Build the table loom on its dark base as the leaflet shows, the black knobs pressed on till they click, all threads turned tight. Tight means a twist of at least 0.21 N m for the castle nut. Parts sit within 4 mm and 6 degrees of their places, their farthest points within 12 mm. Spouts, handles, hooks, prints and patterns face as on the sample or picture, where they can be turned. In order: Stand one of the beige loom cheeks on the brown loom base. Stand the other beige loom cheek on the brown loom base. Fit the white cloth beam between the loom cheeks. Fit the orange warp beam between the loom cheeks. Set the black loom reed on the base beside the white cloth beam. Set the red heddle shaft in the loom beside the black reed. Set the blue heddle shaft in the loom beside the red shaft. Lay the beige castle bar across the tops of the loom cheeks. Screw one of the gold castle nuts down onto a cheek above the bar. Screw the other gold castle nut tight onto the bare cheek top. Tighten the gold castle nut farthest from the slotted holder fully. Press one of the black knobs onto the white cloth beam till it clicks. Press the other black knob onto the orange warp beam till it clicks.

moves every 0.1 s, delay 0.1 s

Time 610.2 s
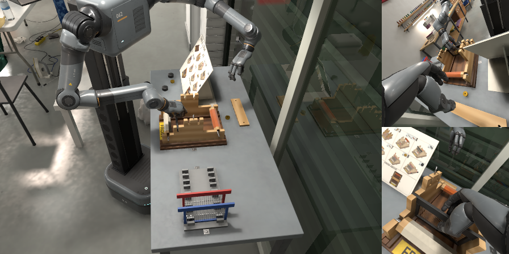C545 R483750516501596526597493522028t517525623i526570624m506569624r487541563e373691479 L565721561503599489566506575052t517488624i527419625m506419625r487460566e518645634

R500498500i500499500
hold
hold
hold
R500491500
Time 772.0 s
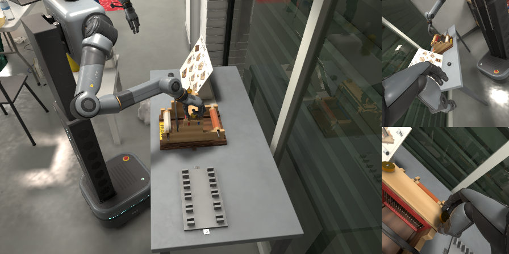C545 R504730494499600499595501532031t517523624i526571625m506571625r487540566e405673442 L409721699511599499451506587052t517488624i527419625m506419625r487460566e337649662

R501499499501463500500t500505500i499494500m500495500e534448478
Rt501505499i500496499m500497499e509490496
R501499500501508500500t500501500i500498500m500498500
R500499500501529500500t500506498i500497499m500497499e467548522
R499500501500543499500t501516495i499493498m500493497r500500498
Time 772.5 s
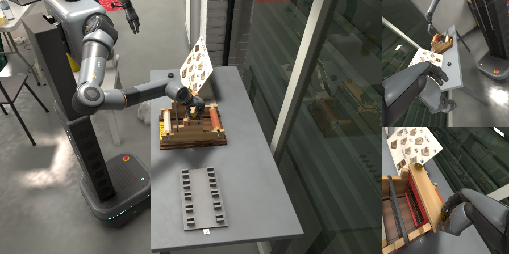C545 R505730493499600500581501559023t517527624i525566625m506566624r487540566e413658433 L409721699511599499451506587052t517488624i527419625m506419625r487460566e337649662

R500500501499550499500t503525492i499488497m500489496r500500497
R501500501500553500500t504524492i499486496m500489496
R502500500500554500500r500500497
R501500500499554500500r500500497e510544555
R501500500499554500500t504521493i499489497m500492497e522535550
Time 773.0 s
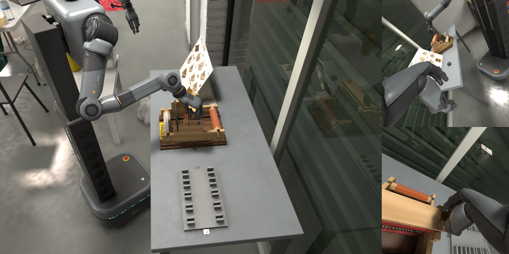C545 R505730494499600501595501468018t516530623i525565625m506563624r487540563e400690459 L409721699511599499451506587052t517488624i527419625m506419625r487460566e337649662

R501501500500554500500t504517494i499490497m500493497r500500497e533527543
R501500500499550500500t502510498i500495499m500496499r500500499e537519533
R501500500499540500500t500501500i500499500m500499500r500500501
R501500500499527500500t500499500i500501500m500501500
R500500500500513501500t500499500i500502500m500502500e512503511
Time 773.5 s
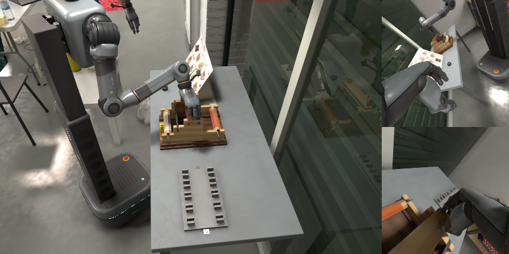C545 R505730494500600500537500407021t515528624i525566625m506564624r487540561e414704481 L409721699511599499451506587052t517488624i527419625m506419625r487460566e337649662

Rt501499500i500502500m500502500
Rt500498500i500502500m500502500
Rt501493500i501505500m500506500r500500502
Rt501494500r500500503
Rr500500504
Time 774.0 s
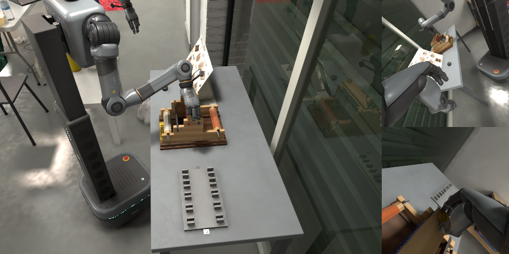C545 R505730494499600500530501405027t516525623i526570625m506568624r487540562e417704484 L409721699511599499451506587052t517488624i527419625m506419625r487460566e337649662

R500500500500490500500m500502500
R500499500500477500500r500500502
R500499499500464500500
R499499499500453499500e473474448
R499499499500447499500
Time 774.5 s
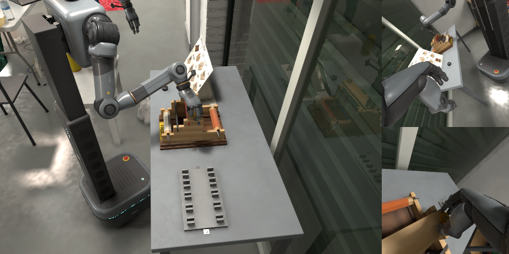C545 R505730494499600500566501425035t517521623i526573625m506573624r487540566e412701475 L409721699511599499451506587052t517488624i527419625m506419625r487460566e337649662

R499499500500446500500
R500499500501446500500e488452447
R500500500501446500500t500502500i500498500m500498500
R500499500501446500500t500505500i499494500m500495500
R500499500501447500500
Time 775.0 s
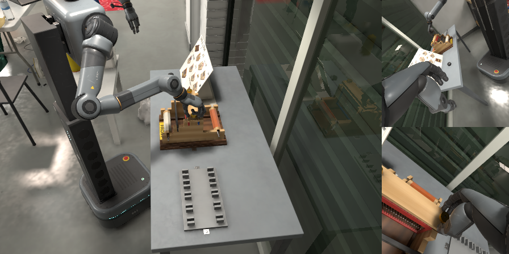C545 R505731494499600499598501518034t517522623i526572625m506572624r487540566e404677445 L409721699511599499451506587052t517488624i527419625m506419625r487460566e337649662

R501499499501455500500t500504500i499494500m500495500
R502499499501467500500t500504500m500496500e530457484
R501499500501490500500t500504500e500503501
R500499500501515500500t501504499i500497499m500499499
R499499500500534500500t501514496i499493498m500495498r500500498
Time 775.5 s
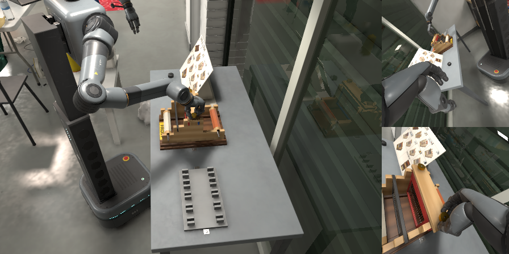C545 R505730493499600500576501565022t517526624i525565625m506565625r487540566e416654432 L409721699511599499451506587052t517488624i527419625m506419625r487460566e337649662

R500500500500545499500t502523492i499488496m500490496r500500497
R501500500500551499500t503522492m500489495
R501500501499553500500t503523492i499486495m500487495r500500497
R501500501499554500500t503522493r500500497
R501500500499554500500i499486496
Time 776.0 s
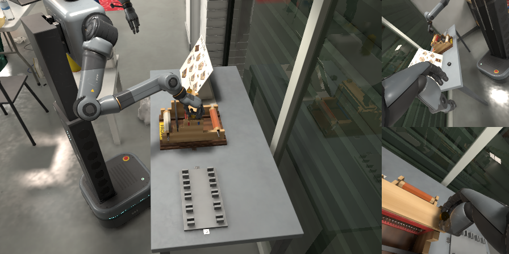C545 R505731494499600500598501482018t516530623i525564624m506565624r487540563e401685454 L409721699511599499451506587052t517488624i527419625m506419625r487460566e337649662

R501500500500554500500t503521493i499487496m500489496r500500497e524535552
R500500500500554500500t503518494i499490497m500491496e534526544
R500500500499547500500t501508498i500495499m500496499r500500499e534518536
R500500500499536501500t500499500i500500499m500499500r500500502
R500500499499522501500t500499500i500501500m500501500
